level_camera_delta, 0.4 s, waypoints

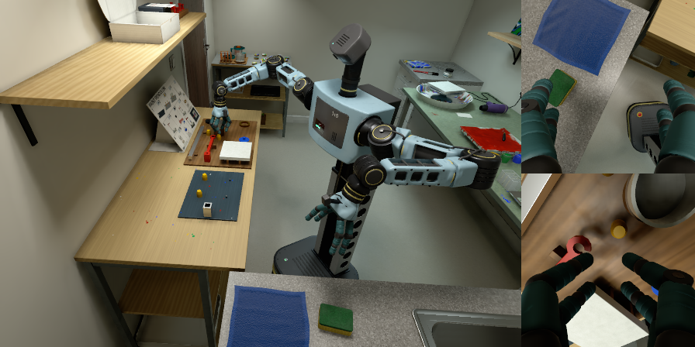R -185 794 1428, -1 100 -7, 73 6 69, 29, tips 19 -23 132, 19 22 131, -19 22 131, -19 -22 131. L 209 647 579, -39 91 -16, -37 0 93, 112, tips 19 66 131, 19 -66 131, -19 -66 131, -19 66 131. Base. Camera 886, 2 60 80, 100 -4 0

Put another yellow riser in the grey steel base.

R494504520498507501501t500500500i500500500m500500500r500499500 L500500500 B500500500
